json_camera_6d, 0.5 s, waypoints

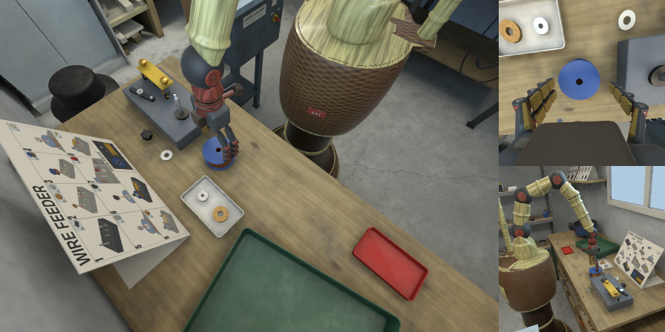R -96 -69 701, -3 44 90, -66 -68 31, 111. Camera 1438, 2 -44 -90
{"arm": {"position": [-0.096, -0.069, 0.701], "rotation": [-0.750, 0.585, -0.309, -0.661, -0.682, 0.314], "gripper": 0.111}}

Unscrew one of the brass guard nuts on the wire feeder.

{"arm": {"position": [-0.165, -0.187, 0.644], "rotation": [-0.989, -0.140, 0.041, 0.144, -0.888, 0.437], "gripper": 0.060}}
